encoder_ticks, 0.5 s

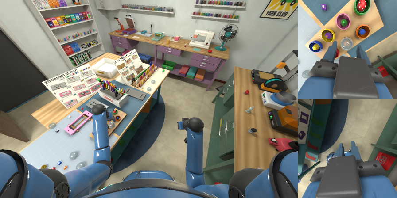R joints 4 -8 135 2 -103 -3, 433 -233 966, 41 0 -91, 0 -100 0, 25. L joints 13 8 110 0 -107 0, 499 312 918, 19 5 -98, 22 -98 0, 63. Torso joints 707. Base. Head 0 49. Camera 108 0 1630, 66 0 -75, 0 -100 0
2092,1956,3589,2066,877,2009,25,2194,2142,3303,2046,829,2046,63,707,0,0,2048,2047,2602

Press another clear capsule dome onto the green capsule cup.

2092,1956,3589,2066,877,2009,25,2194,2150,3315,2046,809,2047,63,707,0,0,2047,2045,2602
